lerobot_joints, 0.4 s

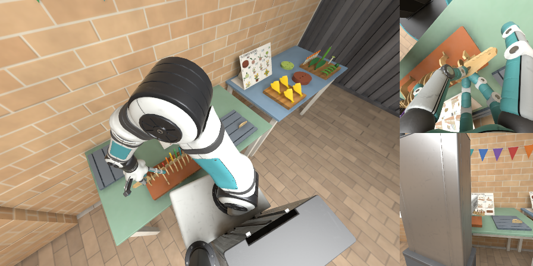R joints -51 21 126 0 35 41, 319 321 194, -2 -2 -100, 99 16 -3, 3, tips 0 -9 146, 89 -29 145, 6 8 147, -6 8 147, -95 -31 143. Torso joints 759. Base. Camera 6 161 913, 51 -23 -83, -41 -91 0
{"j1.pos": -50.8, "j2.pos": 20.9, "j3.pos": 125.6, "j4.pos": 0.3, "j5.pos": 35.3, "j6.pos": 41.1, "grip.pos": 2, "thumb_x.pos": 0.0, "thumb_y.pos": -8.6, "thumb_z.pos": 146.2, "index_x.pos": 88.7, "index_y.pos": -28.7, "index_z.pos": 145.1, "middle_x.pos": 6.4, "middle_y.pos": 8.3, "middle_z.pos": 146.8, "ring_x.pos": -6.0, "ring_y.pos": 7.9, "ring_z.pos": 146.8, "little_x.pos": -95.4, "little_y.pos": -31.3, "little_z.pos": 142.9, "t1.pos": 758.7, "forward.pos": 0.0, "left.pos": 0.0, "turn_left.pos": 0.0}

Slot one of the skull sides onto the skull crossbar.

{"j1.pos": -51.2, "j2.pos": 23.1, "j3.pos": 125.1, "j4.pos": 1.1, "j5.pos": 32.9, "j6.pos": 39.1, "grip.pos": 0, "thumb_x.pos": 0.0, "thumb_y.pos": 5.2, "thumb_z.pos": 137.1, "index_x.pos": 88.7, "index_y.pos": -28.8, "index_z.pos": 145.1, "middle_x.pos": -0.5, "middle_y.pos": -0.9, "middle_z.pos": 140.5, "ring_x.pos": 2.1, "ring_y.pos": -5.1, "ring_z.pos": 137.8, "little_x.pos": -100.3, "little_y.pos": -32.3, "little_z.pos": 139.2, "t1.pos": 758.7, "forward.pos": 0.0, "left.pos": -0.1, "turn_left.pos": 0.0}
